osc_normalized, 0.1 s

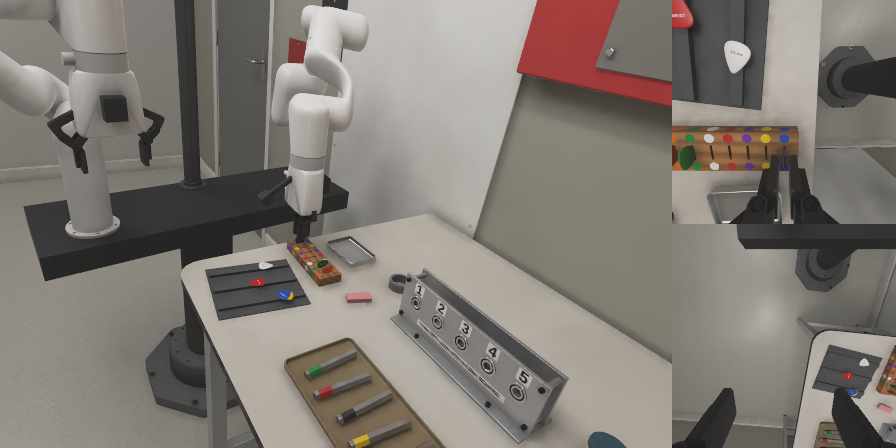R 427 -332 253, 0 0 -100, 0 100 0, 89. L 484 32 67, 0 0 -100, -99 13 0, 10. Camera 1190 -485 537, -66 59 -46, 61 78 11

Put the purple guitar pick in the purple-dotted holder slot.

[0.000, 0.000, 0.000, 0.000, 0.000, 0.000, -1.00, 0.003, -0.002, -0.033, 0.000, 0.000, 0.000, 0.78]
